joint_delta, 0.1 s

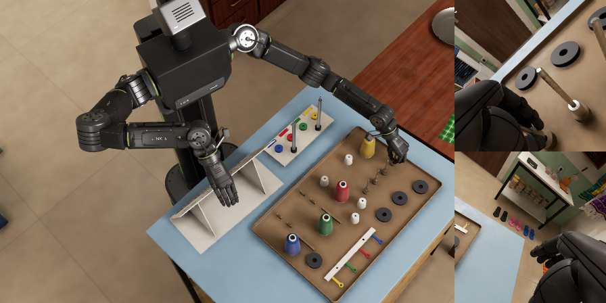R joints 130 38 -115 109 85 -68 72, 535 -118 427, 0 0 -100, 100 0 0, 81, tips 13 -10 103, 18 89 104, 3 90 105, -11 90 102, -24 88 86. L joints 34 44 -19 43 53 -42 -9, 578 545 42, 0 0 -100, -97 -25 0, 6, tips 13 -29 104, 20 -46 105, 6 -50 105, -8 -34 53, -17 -33 48. Torso joints 771. Base. Camera 1224 -348 1763, -50 19 -84, 50 86 -11

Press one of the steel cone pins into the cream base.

R501500500501500500501500 L452565518650498424572494t501486496i499505498m499507497r500500498l500499499 B500500500
